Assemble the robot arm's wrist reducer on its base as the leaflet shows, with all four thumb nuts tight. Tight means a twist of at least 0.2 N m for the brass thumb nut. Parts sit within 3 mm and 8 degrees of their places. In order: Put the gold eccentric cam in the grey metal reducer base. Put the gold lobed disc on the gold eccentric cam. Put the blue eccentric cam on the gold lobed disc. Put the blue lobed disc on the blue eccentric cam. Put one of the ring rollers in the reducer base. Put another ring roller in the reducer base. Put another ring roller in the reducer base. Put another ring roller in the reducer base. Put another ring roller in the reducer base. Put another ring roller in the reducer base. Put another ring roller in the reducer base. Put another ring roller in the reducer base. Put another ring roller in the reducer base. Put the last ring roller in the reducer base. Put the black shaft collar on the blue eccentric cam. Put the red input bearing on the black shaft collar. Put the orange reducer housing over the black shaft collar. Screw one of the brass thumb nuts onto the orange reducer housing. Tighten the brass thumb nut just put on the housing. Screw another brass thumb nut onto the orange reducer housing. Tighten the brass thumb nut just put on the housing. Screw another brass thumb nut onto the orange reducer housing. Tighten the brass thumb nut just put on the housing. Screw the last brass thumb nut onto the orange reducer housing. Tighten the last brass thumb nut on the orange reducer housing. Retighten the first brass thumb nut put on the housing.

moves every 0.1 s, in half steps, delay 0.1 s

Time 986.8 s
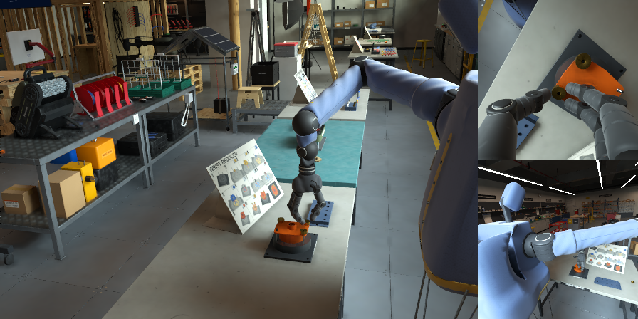C519 R555687617500600499404499473024t500476676i515522677m485522677e622565693

R499496498502408499500
R499498498502408499500e500496500
R499498498501408502500
R499496498501408502500
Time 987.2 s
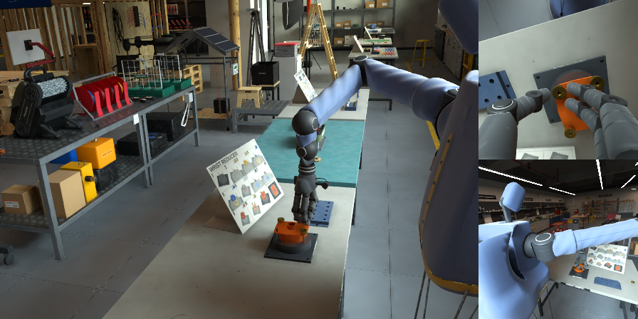C519 R555687617500600499450499413026t500475677i515524678m485523678e622564693

R501498497502408499500e501496502
R501498497502406499500
R498498496501406502500e504496500
R498498496501408502500
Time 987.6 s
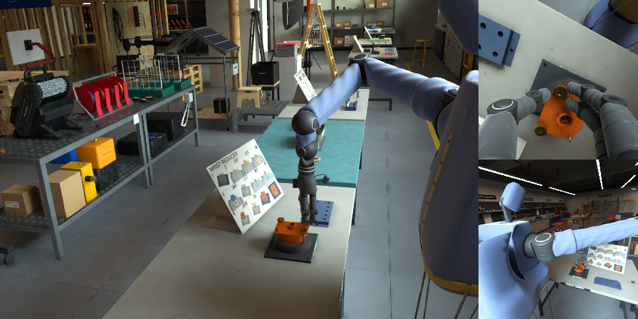C519 R554686617500600499517499401026t500475677i515524678m485523678e621563692

R500496496500408500500
R500496496500408500500e503496501
R500496496501408502500
R500496496501408502500
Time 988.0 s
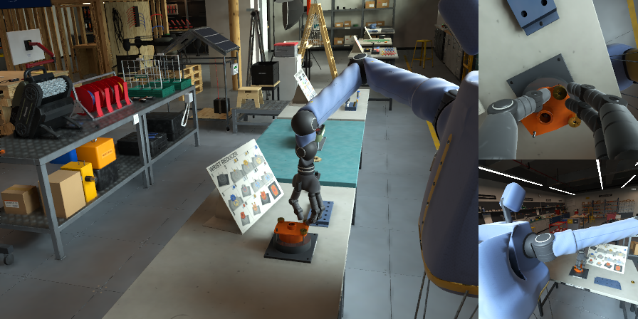C519 R554687617500600499576499435026t500475677i515524678m485523678e621562692

R503498496503408501500e503498501
R501498497503408501500
R500498496500408500500e502496499
R502498495500406500500
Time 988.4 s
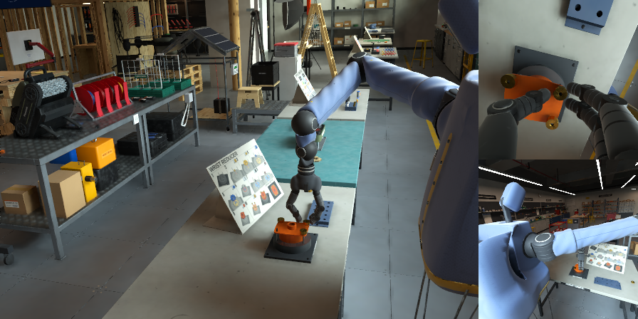C519 R554686617499600500599501489026t500475677i515524678m485523678e620561692

R502496495501408502500
R503496496501408502500e504496500
R503496496500408500500
R502496495500408500500
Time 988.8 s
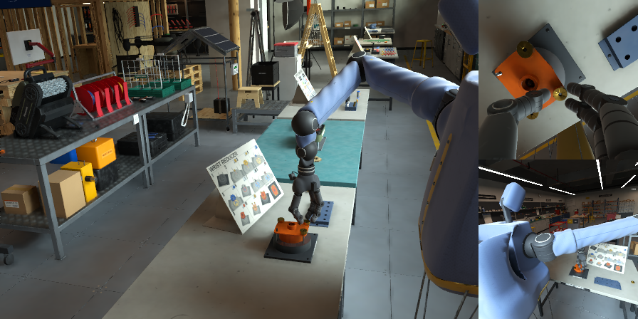C519 R554687616499600499579501562026t500475677i515524678m485523678e620560692

R504498496501408502500e507500501
R503498496501406502500
R503500496502408499500
R504502498502408499500e504500503
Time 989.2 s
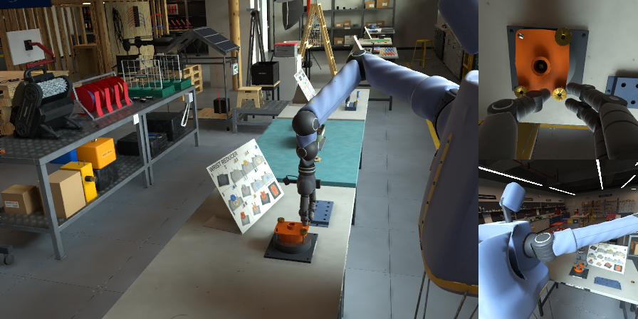C519 R554687616499600499521501598026t500475677i515524678m485523678e620559691

R504504498501410502500
R504504498501420502500e508500503
R504506498500436500500t500506500i500494500m500494500
R501502497500462500500i500489500
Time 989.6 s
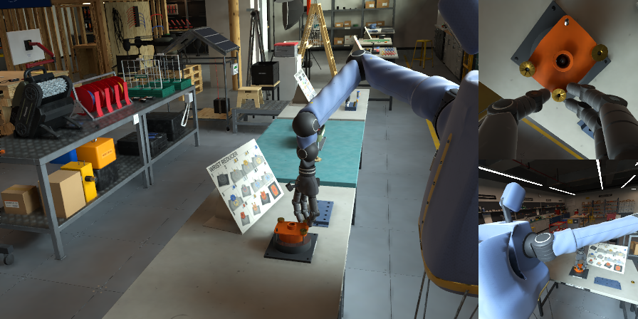C519 R555688616499600499458500591026t500475677i515524678m485523678e619559691

R501498497500486500500t500506500i500494500m500494500
R501496497500496500500t500500499i500494499m500494499
R501498497t500504498i500498499m500498499
Rt500508497i500495498m500496498
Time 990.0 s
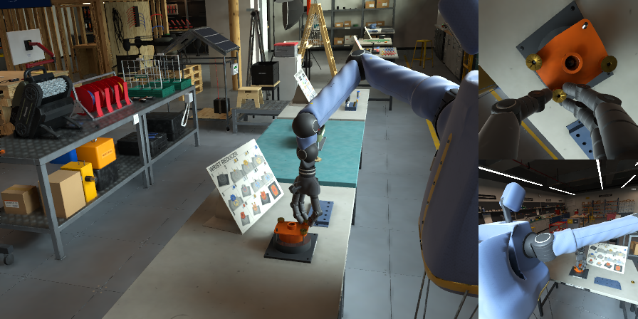C519 R555688616500600499442501582016t500478678i515517679m485518679e619559691

Rt500512496i500494497m500494497
R501496497500506500500t500509497i500495498m500495498
R501496497500530500500t500509497
R500496496500554500500e503502501
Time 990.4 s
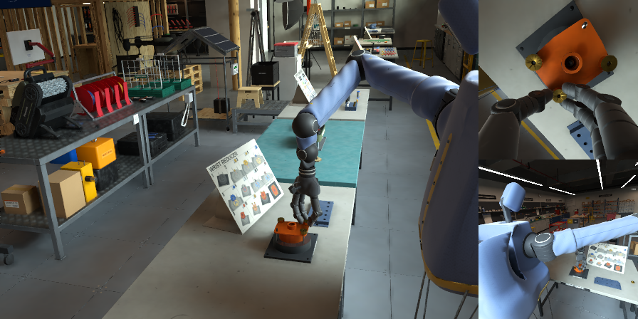C519 R555689616500600499444501583014t500480677i515515678m485517678e619559691

R500496496500574500500t500510497i500494498m500494498
R498496496500586500500m500493498
R499496498500590500500t500510496i500493497m500492497e505508502
R499496498500590500500t500510496
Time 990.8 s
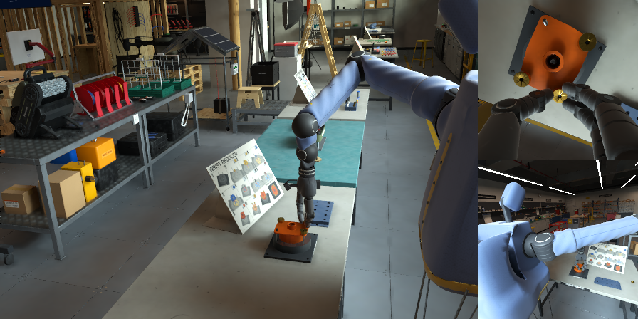C519 R554689616499600499492501600014t500481677i515516678m485518678e619560691

R499496498500590500500
R499496498500590500500e509506504
R499496498500590500500
R499496498500592500500e505504502
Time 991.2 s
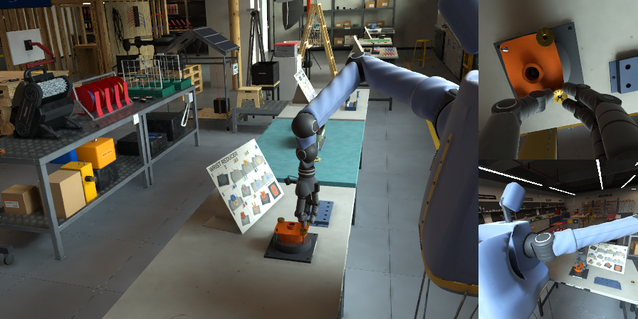C519 R554689616499600499562501578014t500481677i515516678m485518678e619561691

R499496498500592500500
R499496498500590500500
R499496498500590500500e510508506
R499496498498590501500
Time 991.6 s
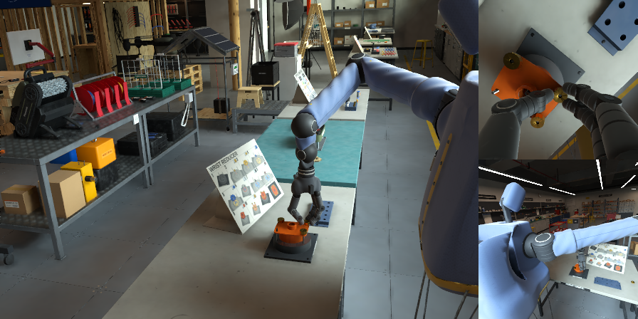C519 R554689616500600500595501530014t500481676i515516678m485518678e619562692

R501496497498590501500e513506504
R501496497500592500500
R501496497500590500500
R501496497500590500500e508506503
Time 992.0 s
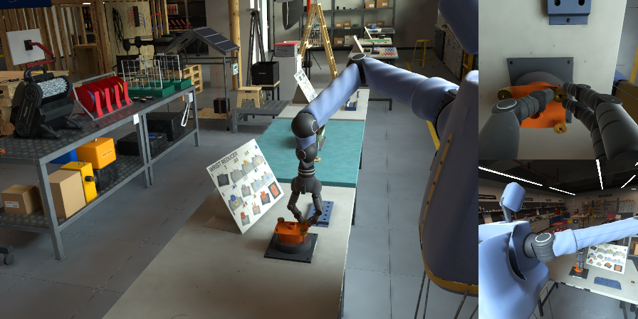C519 R554689617499600499590500456013t500481676i515517678m485518678e620563692

R501496497500590500500
R501496497499592498500
R501496497498592501500e513506504
R501496497498590501500
